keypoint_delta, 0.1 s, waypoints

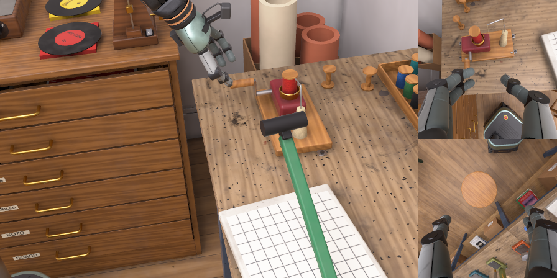R -257 461 148, 0 100 0, 60 0 80, 126, tips 0 -75 146, 12 74 147, -12 74 147. L -9 589 888, 48 87 14, 2 15 -99, 46, tips 0 33 146, 12 -30 147, -12 -30 147. Camera 1624, -5 66 75, 100 7 0

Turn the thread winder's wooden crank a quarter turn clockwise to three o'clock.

R500500500500500500500500500 L501531545502502507494497515t500500500i500500500m500500500
